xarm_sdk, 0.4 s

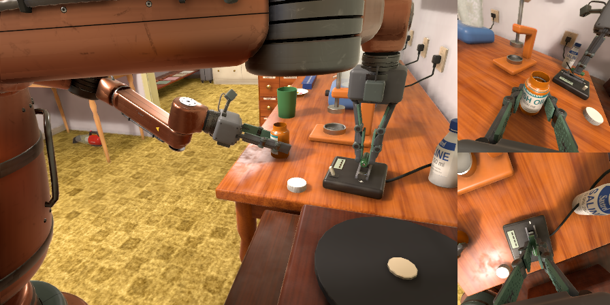R 727 -431 71, 0 0 -100, 29 -96 0, 13. L 718 -207 38, 67 -64 -37, -69 -72 0, 46. Camera 133 -654 372, 60 67 -44, 72 -69 -7
right.set_servo_cartesian([727.2, -430.9, 71.3, -179.8, 0.0, 17.0])
right.set_gripper_position(80)
left.set_servo_cartesian([718.5, -206.7, 38.1, 179.6, -68.1, -43.4])
left.set_gripper_position(286)

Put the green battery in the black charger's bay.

right.set_servo_cartesian([725.7, -431.7, 48.8, -179.9, -0.1, 17.0])
right.set_gripper_position(46)
left.set_servo_cartesian([718.5, -206.8, 36.5, 180.2, -68.1, -44.0])
left.set_gripper_position(222)
